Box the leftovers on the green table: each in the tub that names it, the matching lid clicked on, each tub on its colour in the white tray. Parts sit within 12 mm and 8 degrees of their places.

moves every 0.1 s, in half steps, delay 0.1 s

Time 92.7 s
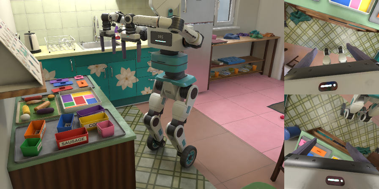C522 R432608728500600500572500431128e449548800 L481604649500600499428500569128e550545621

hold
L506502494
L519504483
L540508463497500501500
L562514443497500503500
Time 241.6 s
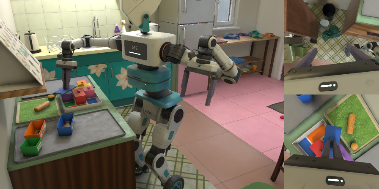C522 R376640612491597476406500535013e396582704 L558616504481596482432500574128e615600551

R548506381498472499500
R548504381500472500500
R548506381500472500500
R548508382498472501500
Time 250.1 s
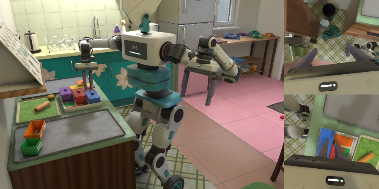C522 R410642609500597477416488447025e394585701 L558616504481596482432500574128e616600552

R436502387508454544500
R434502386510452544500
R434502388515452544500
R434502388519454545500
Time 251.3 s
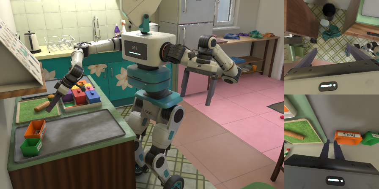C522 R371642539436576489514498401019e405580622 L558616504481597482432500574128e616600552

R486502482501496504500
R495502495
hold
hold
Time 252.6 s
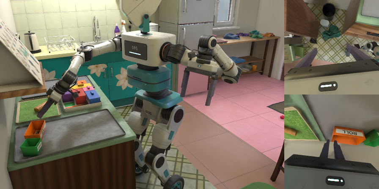C522 R360648534434574489517500401019e412585615 L558616504481596482432500574128e616600552

R492538498
R498524499
R501510498
hold
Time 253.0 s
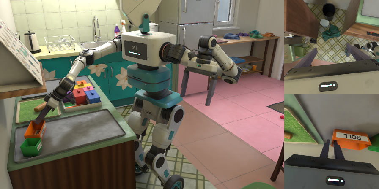C522 R357656533434574489517500401019e414590613 L558616504481597482432500574128e616600552

hold
R500500500500500500497
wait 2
R502500501500500500496
hold
R500500500500500500497
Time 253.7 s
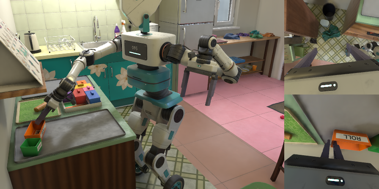C522 R357657533434574489517500401015e414590613 L558616504481597482432500574128e616600552

hold
R500500500500500500497
hold
R500500500500500500497
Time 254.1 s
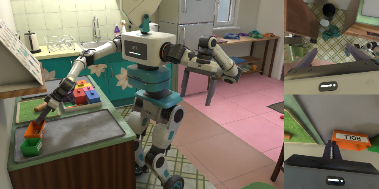C522 R357657533434574489517500401007e414590613 L558616504481597482432500574128e616600552

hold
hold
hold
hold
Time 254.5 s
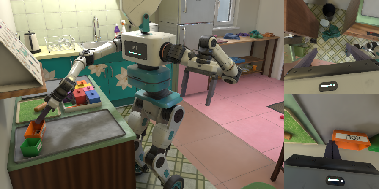C522 R357656533434574488517499401003e414590613 L558616504481596482432500574128e616600552

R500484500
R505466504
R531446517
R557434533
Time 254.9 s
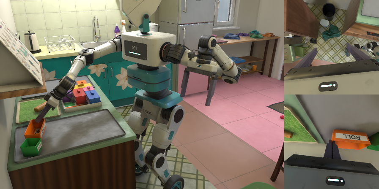C522 R358653533434574488517500401002e413588614 L558616504481597482432500574128e616600552

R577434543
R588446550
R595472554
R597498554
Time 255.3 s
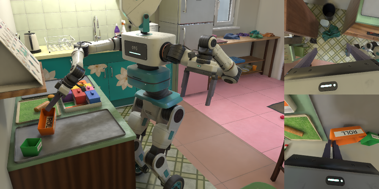C522 R374640542434574488518500402006e404578623 L558616504481597482432500574128e616600552

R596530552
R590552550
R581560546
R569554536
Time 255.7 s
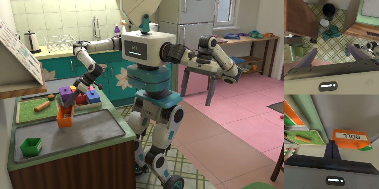C522 R394645553434574488517500402002e402579625 L558616504481597482432500574128e616600552

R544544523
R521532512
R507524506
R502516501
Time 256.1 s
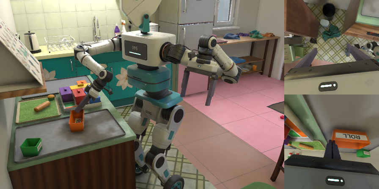C522 R404654558434574488517500401002e404584623 L558616504481597482432500574128e616600552

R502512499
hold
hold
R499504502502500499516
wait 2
